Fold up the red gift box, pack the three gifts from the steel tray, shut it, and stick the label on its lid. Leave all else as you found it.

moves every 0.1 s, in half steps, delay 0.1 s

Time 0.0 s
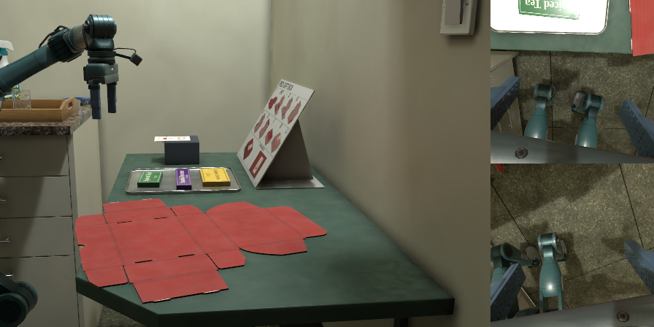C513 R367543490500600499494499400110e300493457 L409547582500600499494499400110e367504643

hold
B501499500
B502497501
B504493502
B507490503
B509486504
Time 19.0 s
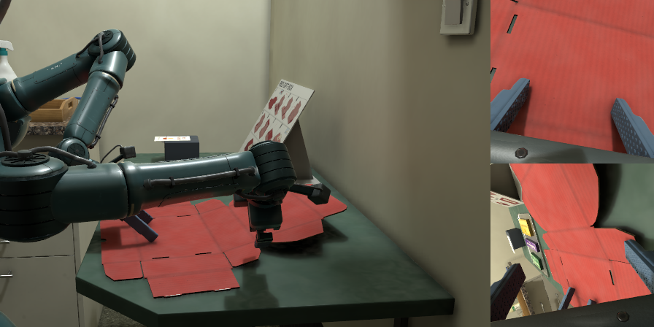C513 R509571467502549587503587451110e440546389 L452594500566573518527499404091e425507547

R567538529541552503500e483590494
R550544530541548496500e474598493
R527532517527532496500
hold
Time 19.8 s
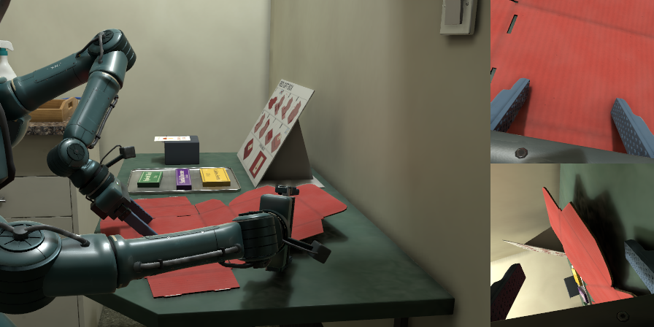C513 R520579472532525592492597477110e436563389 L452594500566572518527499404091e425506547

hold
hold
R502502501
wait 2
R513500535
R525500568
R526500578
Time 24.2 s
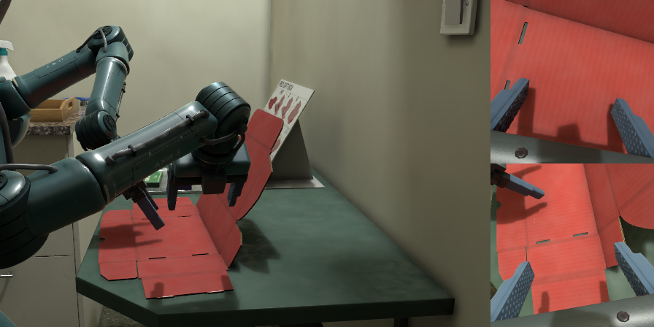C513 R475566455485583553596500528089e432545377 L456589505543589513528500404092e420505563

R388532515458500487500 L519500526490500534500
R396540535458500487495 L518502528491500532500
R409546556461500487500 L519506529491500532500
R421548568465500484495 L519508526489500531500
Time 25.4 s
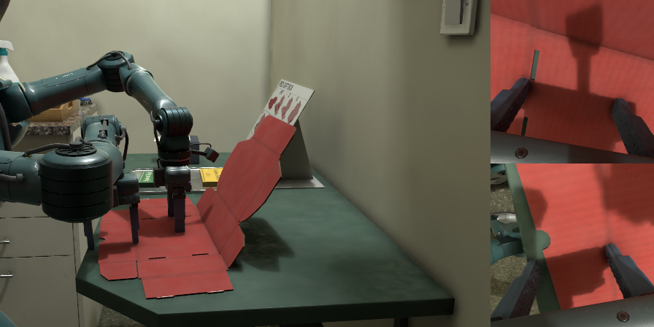C513 R438595483506600501596494528071e447544409 L463595514500600499528499404092e422518573

hold
R503510499501500498500
hold
R509506501501504498500
R512504503501506498500
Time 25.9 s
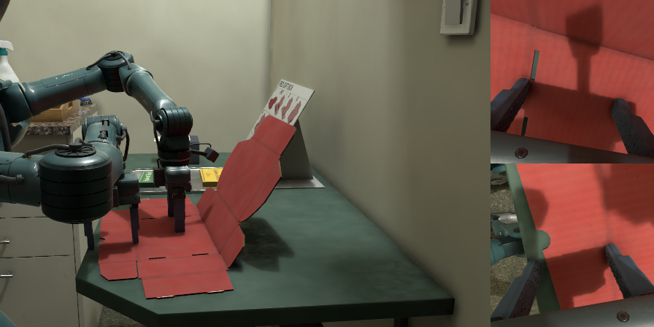C513 R438595483505600501596495527072e447544409 L463595514500600499528499404092e422518573

R520502506502506497497
R523502505
R518500505
hold
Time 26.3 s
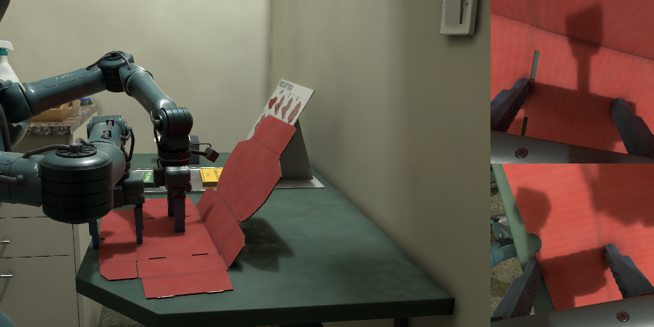C513 R440595484505600501597495525070e447544409 L463595514500600499528499404092e422519573

R512496503
R512494503
R511490502
R508486503
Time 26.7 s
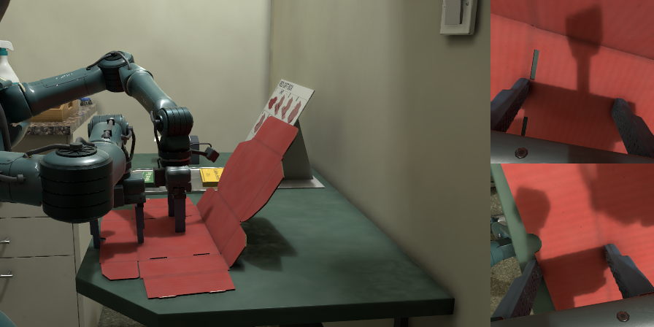C513 R440594484506600501597494525070e447544409 L463595514500600499528499404092e422519573

R508476503505502489500
R511466505506500480500
R516456505507500474500
R522450507510500470500
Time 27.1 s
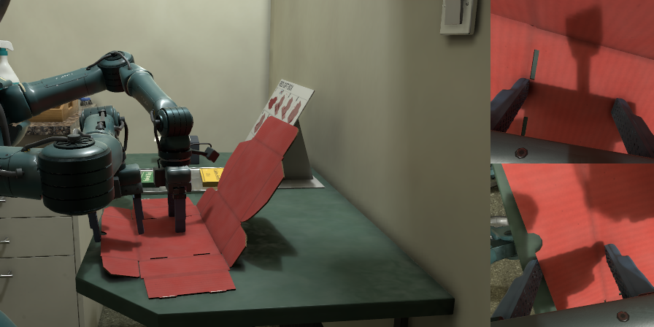C513 R441588484517599503595483525070e447540409 L463595514500600499528499404092e422518573

R528448508511502464500
R534452510510502466500
R532472506504500491500
R525496502498500518500
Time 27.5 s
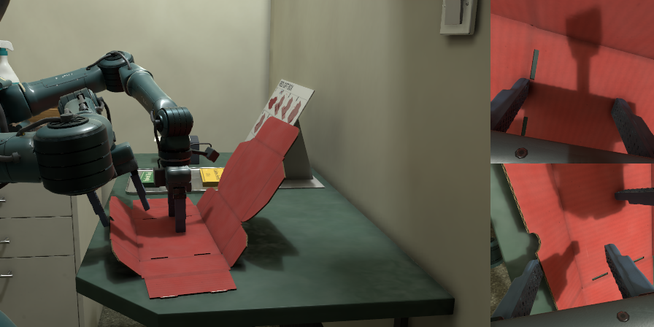C513 R445580485533594508591466524070e446534409 L463595514501600499528499404092e422518573

R521508497494502532500
R520510494492502535500
R520510494492500535500
R522508495494500532500
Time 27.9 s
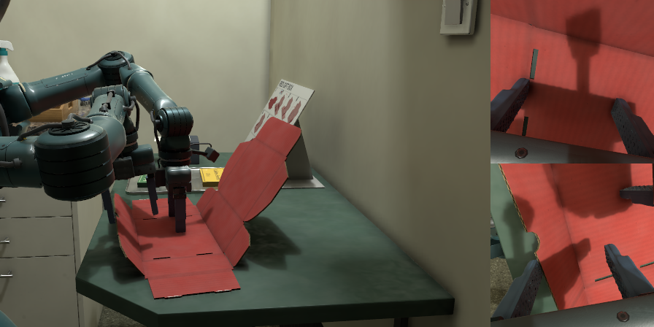C513 R448582484508600502596491525070e447538409 L463595514501600499528499404091e422518573

R537502491494500520500
R552496486
R559496483
R556500486
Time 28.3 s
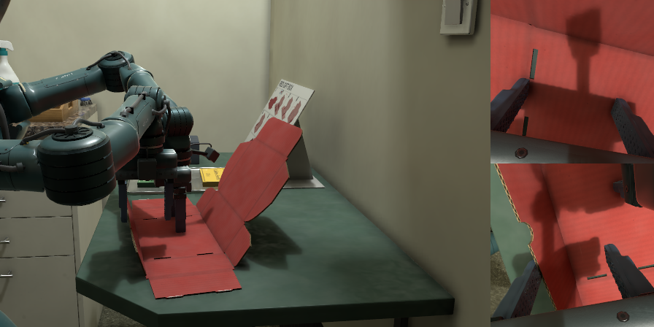C513 R456581482499600499597501525069e447539409 L463595514501600499528499404091e422518573

R550508492e499498497
R546514499e501500503
R543522504e502504511
R537526505
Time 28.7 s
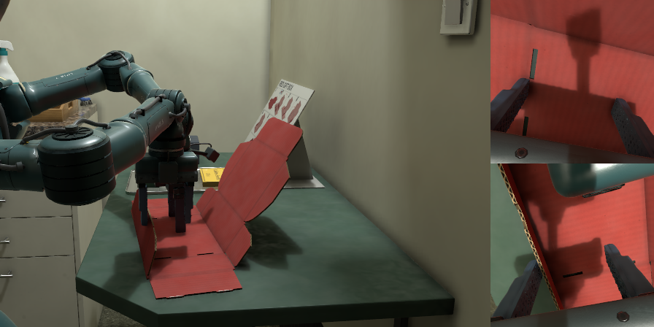C513 R465583482499600499597501525069e447539410 L463595514501600499528499404091e422518573

R524520504
R509508501
R491494496
R475480491
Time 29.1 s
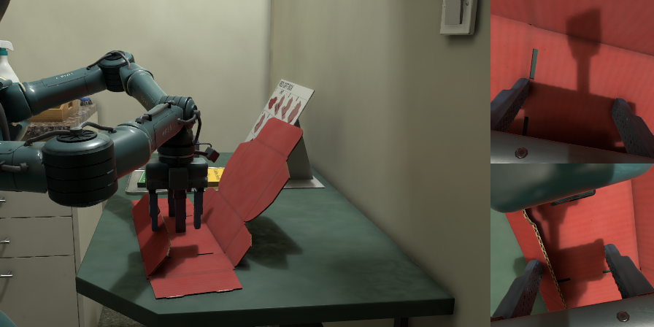C513 R467585482499600499597501525069e447539411 L463595514501600499528499404091e422518573

R459476486
R451478480501500498496
R441474462
R438468445502500501487
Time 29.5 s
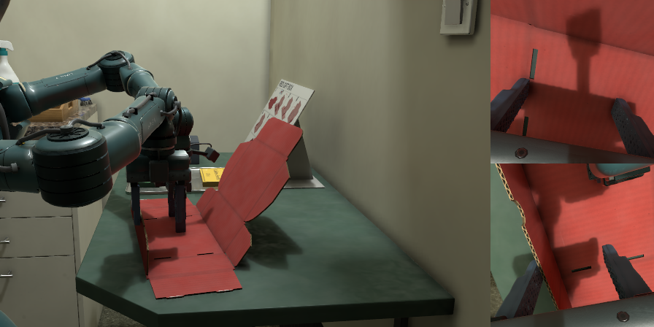C513 R456580477501600499597499525065e446538404 L463595514500600499528499404091e422518573

R448468440503500502500
R463472443507500504482
R469482444513500506500e466502423
R472494444519500507482e455510414
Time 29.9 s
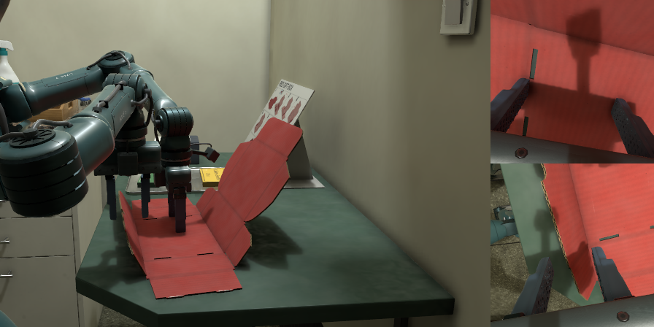C513 R448575467500600503597500525039e442537394 L463595514500600499528499404091e422518573

R472500444523500508500
R473502447522500507500
R483502468514500504500
R495502490
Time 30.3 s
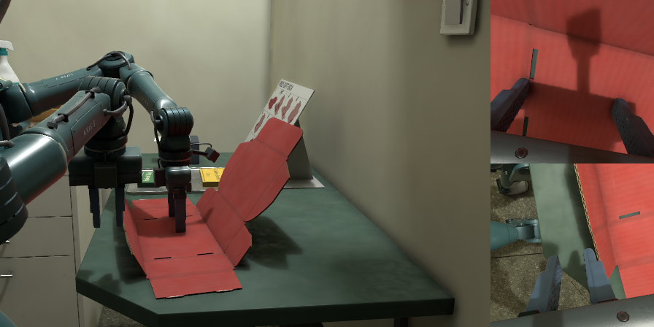C513 R442575455495598520597500525025e429541374 L463595514501600499528499404091e422519573

hold
hold
R510532488500498500487
R520564477500496500475
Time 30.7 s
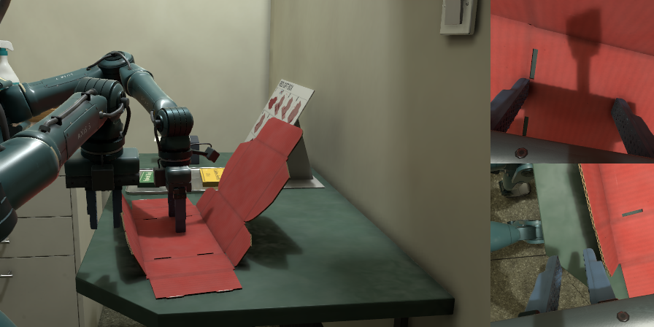C513 R442575455495598520597500525025e429541374 L463595514501600499528499404091e422519573

R523580472
R529572478500496500500
R548534488
R567494503
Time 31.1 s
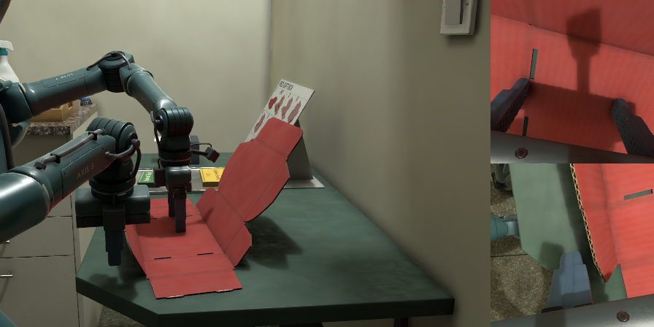C513 R449590450494598520596501528000e425548370 L463595514501600499528499404091e422519573

R575476524e537486538
R567478543
R551482561
R533486571
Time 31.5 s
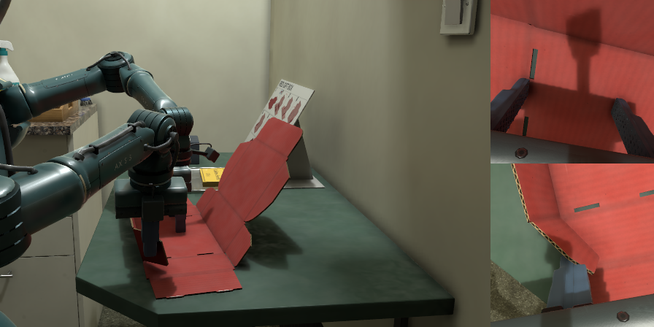C513 R462585458494598519596501528000e434545380 L463595514500600499528499404091e422519573

R512494570
R495500566
R480508561
R466516557
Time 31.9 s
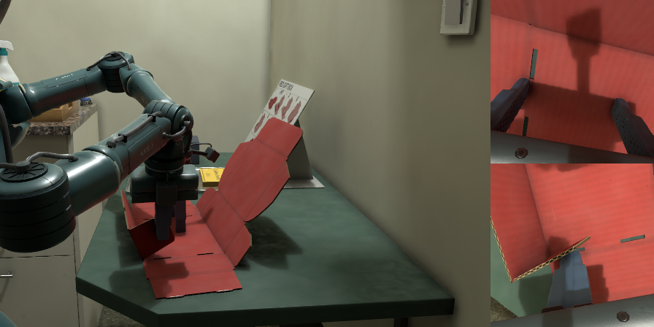C513 R463585470494598519596500528000e440545389 L463595514500600499528499404091e422519573

R451526542
R447528527
R464520512
R492504505e500496500
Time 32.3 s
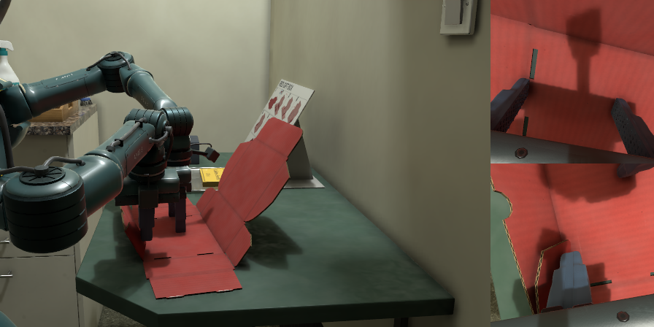C513 R453589478494598519596500528000e442548394 L463595514500600499528499404091e422519573

R534482506502500501500e505484510
R569464507503500502500e507480514
R588460497511500505500
R592466483520500506500
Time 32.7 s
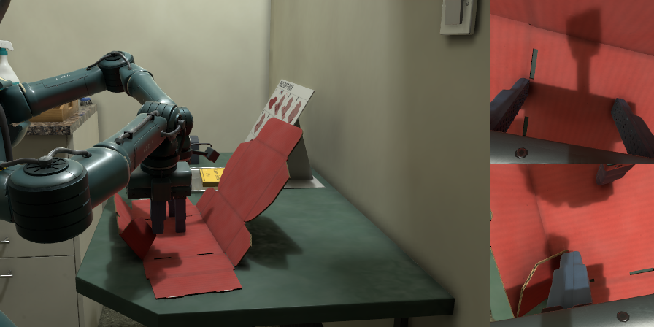C513 R464583478493597523596501528000e443545397 L463595514500600499528499404091e422518573

R589478465525500506500
R585488453525500506500
R582494443523502505500
R580496439520502506500
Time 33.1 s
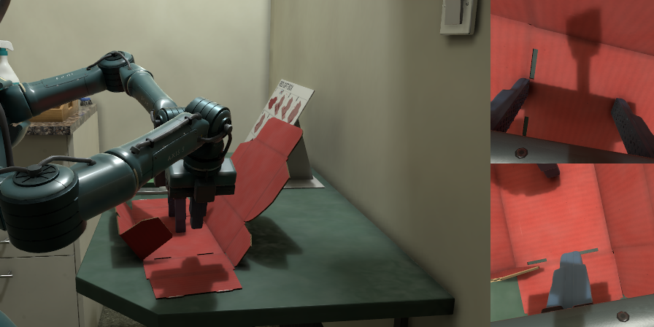C513 R482579469488591540596501528000e441548392 L463595514500600499528499404091e422518573

R578498438520500506500
R576500445518500505500
R573510468
R567524496503500499500
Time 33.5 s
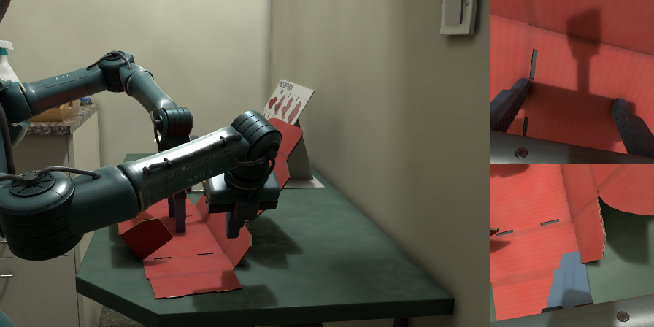C513 R498580458485585551596501528000e442549395 L463595514501600499528499404091e422518573

R556534517
R546542525
R526550533
R503550535e502514518
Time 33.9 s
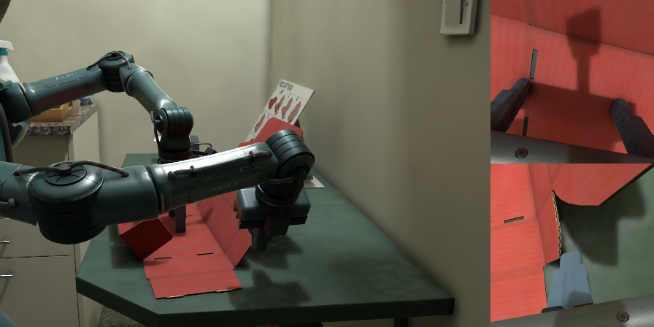C513 R507588463484585551596501528000e446550408 L463595514500600499528499404091e422518573

R471522515492502497500
R443486492484502495500
R424468492482500488500
R419470507480500483500
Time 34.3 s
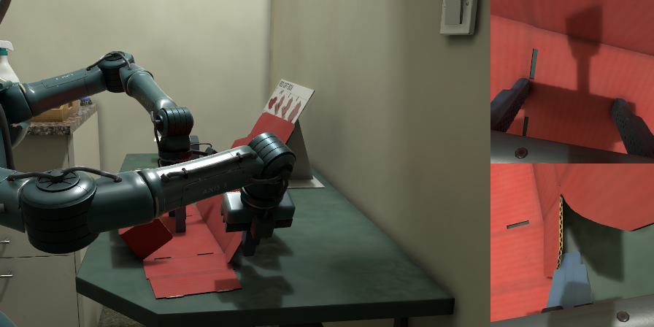C513 R497587463489590543596498527000e443550397 L463595514500600499528499404091e422519573

R429474528481500481500
R444482542483500479500
R459490552484502477500
R471500560484502477500
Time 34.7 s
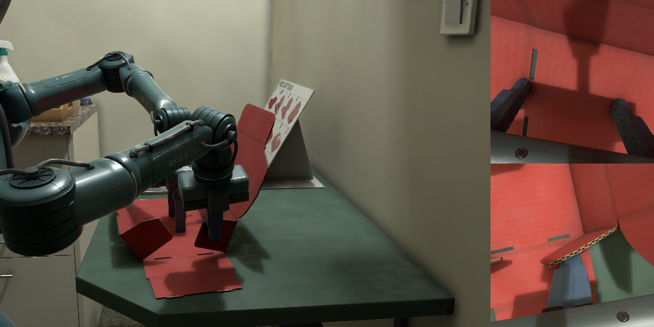C513 R485583470503595532595488528000e441547392 L463595514500600499528499404091e422519573

R485510567490502479500e517484540
R499522568496500483500
R518532561502500489500
R530538550
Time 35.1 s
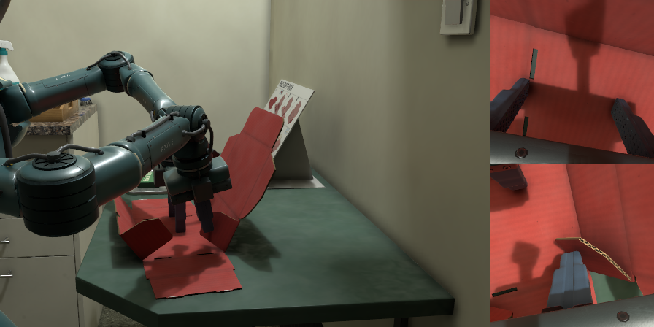C513 R484587485518595526593475527000e445546402 L463595514501600499528499404091e422519573

R523526527501500498500
R505506508497500501510
R475476486489502510507
R454450472479502517519
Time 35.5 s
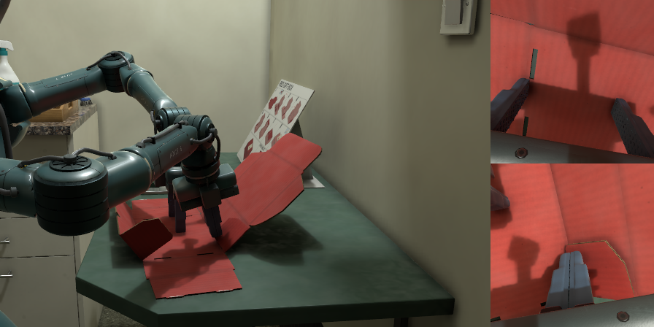C513 R484588487516596523594478527004e446546406 L463595514500600499528499404091e422519573

R457444470476502518500
R472454477479502517526
R488464482482502512500
R495468485485500509522
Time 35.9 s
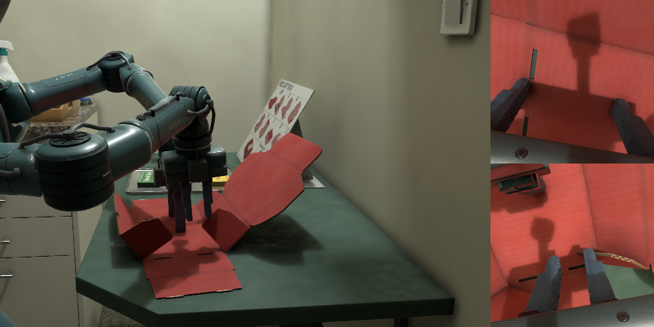C513 R478578482505600509596493528033e447538409 L463595514500600499528499404091e422519573

R500474486487500509500
R503480485489500510520
R505482484492500509500
R508486484493500507520
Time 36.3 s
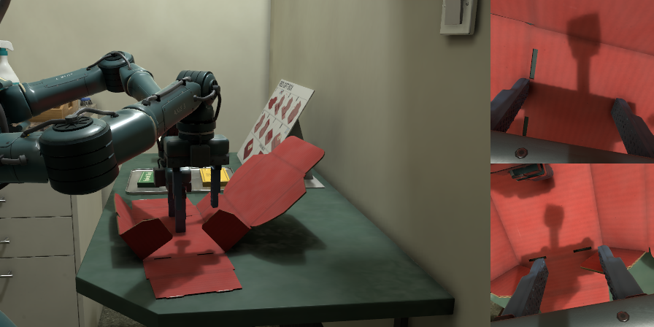C513 R478573479499600501596501528062e447535412 L463595514500600499528499404091e422519573

R511488483496500507500e500482504
R513492484496500507520e497480501
R514492483498500506500e498484499
R514494483498500506520
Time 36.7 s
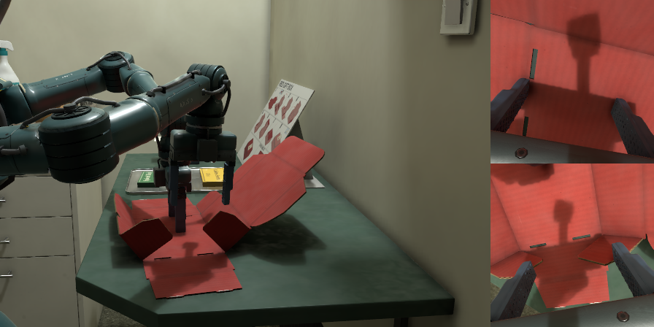C513 R480571475494600498596506528089e447532413 L463595514500600499528499404091e422519573

R514492483498500506500
R513494484498500506500e499486502
R509498489498500503500e499486502
R505500496e501494503
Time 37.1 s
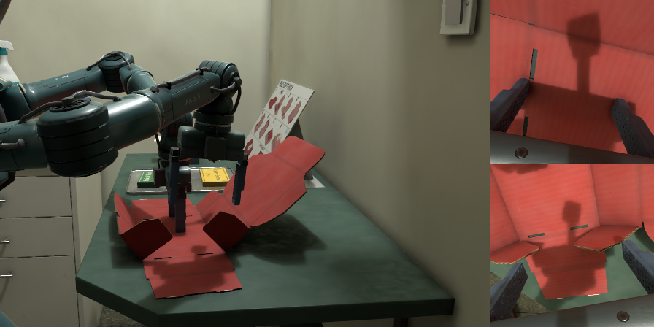C513 R482569472490599497595511528105e447529412 L463595514500600499528499404091e422519573

hold
hold
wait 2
R499518502
R497534505499500502500
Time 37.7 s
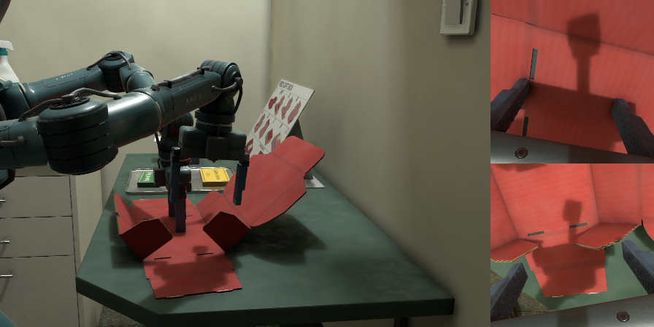C513 R482569472490599497595510528105e447530413 L463595514500600499528499404091e422519573

R498534503
R494522501500500504500
R470512490500500500500
R440514483502500497500
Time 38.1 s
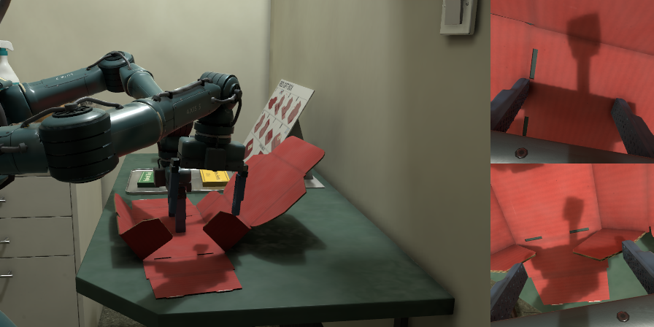C513 R481574472489599497595511528105e447532411 L463595514501600499528499404091e422518573

R433520478501500498500
R447524482
R472520492
R494514498498500506492
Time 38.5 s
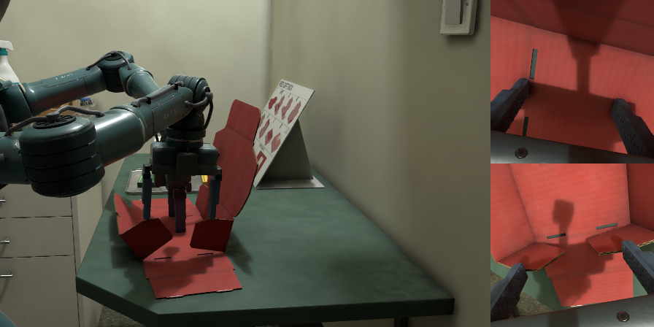C513 R469576469493600498596507528105e445534402 L463595514501600499528499404091e422519573

R503514502498500506500
R506514502498500506489
R508514503
R508514503499500502492
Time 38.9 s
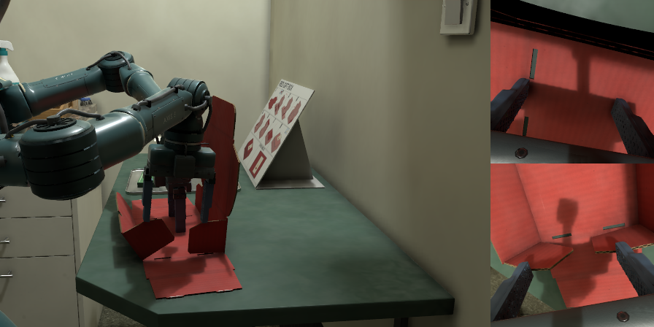C513 R469577469489599497595511528088e445535403 L463595514501600499528499404091e422519573

R509514504
R507514504499500502492
R508516503500500500500
R506514502501500498493
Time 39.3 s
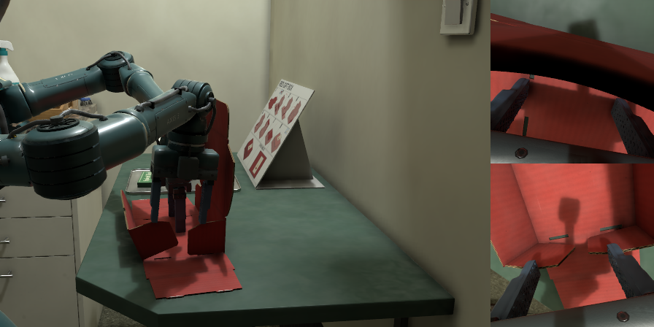C513 R471578469489599496595511528071e445535404 L463595514501600499528499404091e422519573

R508516503501500498500
R508516503500500496493
R509522504503500488500
R509524504505500484486
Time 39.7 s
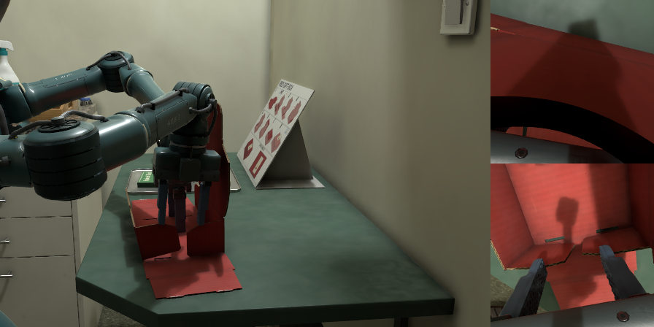C513 R472578470493600497596508528056e445535403 L463595514501600499528499404091e422519573

R505524503505500489500
hold
hold
hold
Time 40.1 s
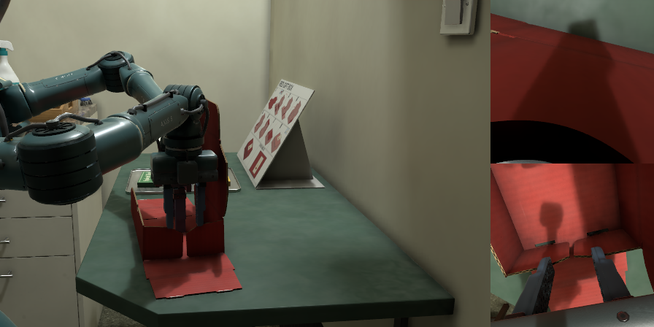C513 R473579470501600500596499527042e445536402 L463595514501600499528499404091e422519573

hold
R497516501498498503512 L495490511496506495484
Re501498503 L494464520491510487469
L495452533487512480500
R498524499501500503500 L496464543488512478463
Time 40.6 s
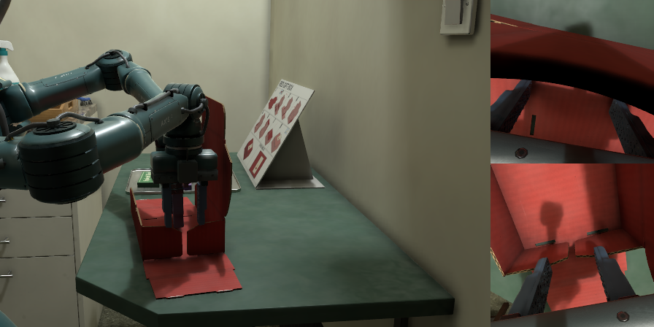C513 R473579470501600499596499528053e445534402 L462591516506600495523494403077e416516581

L496482554491512477500
L494492561493512474466
L495498563493512474500
L496498564493512474469e422516569
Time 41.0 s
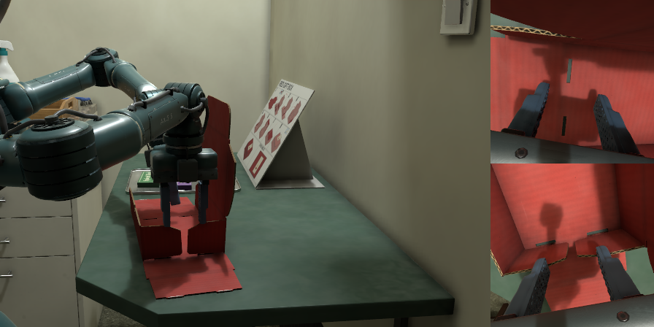C513 R473579470501600500596499528053e445535402 L461587528524596487512484402041e402518596

L495498566493512474500
L494500565493514474472
L494500565493514474500
L498500563495512475500
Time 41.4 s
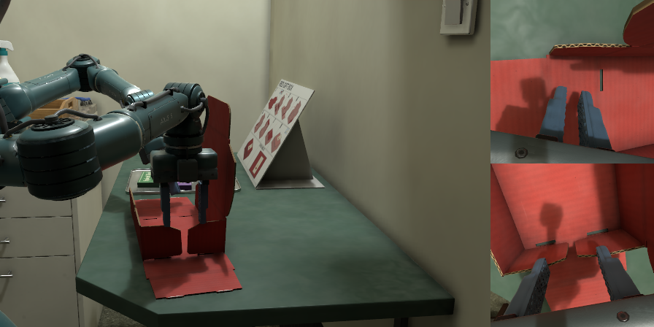C513 R473579470501600500596499528053e445534402 L460586542540589479499477403005e384525609

L521502549496514476500
L545506534500516478500
L559508526501518479500
L561508523501518479500
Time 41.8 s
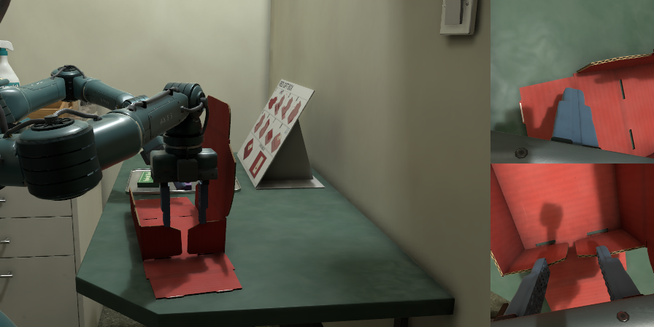C513 R473579470501600500596499528053e445534402 L465586551553580472484477404000e378531612

L561510509500514481500e524498492
L556510491501510484500e538496486
L547508468501506491500e544494483
L527508455500500500500e546492480
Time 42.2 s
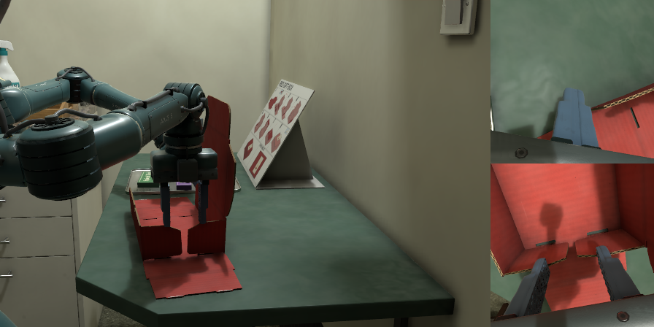C513 R473579470501600500596499528053e445534402 L477588552559573467472480406000e385530610

L482502458498488511500
L438500467496474521500
L423498465494466525500
L432500451496462524500
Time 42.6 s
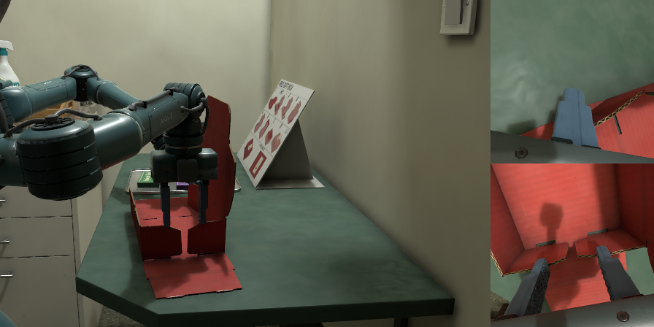C513 R473579470501600500596499528052e445534402 L473588544556577471482477404000e387529608

L452500438500462522500
L472502432501464520500e571464453
L494502432501478513500e572468447
L510502437501490506500e563480450
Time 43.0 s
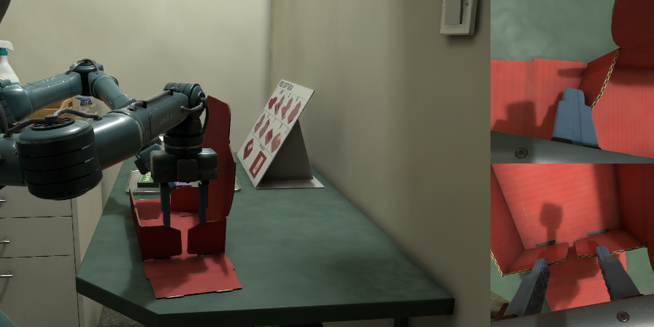C513 R473579470501600500596499528052e445534402 L462588532550585484512476404000e395524603

L527502444e555488452
L540502449
L554500461
L560500474
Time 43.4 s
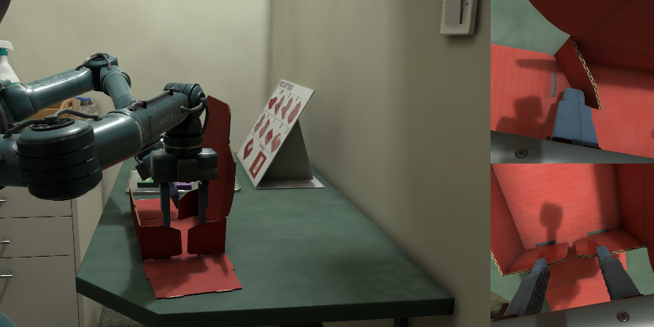C513 R473579470501600500596499528052e445535402 L466588520548587487517477404000e407520592

L541500488
hold
hold
L502502501
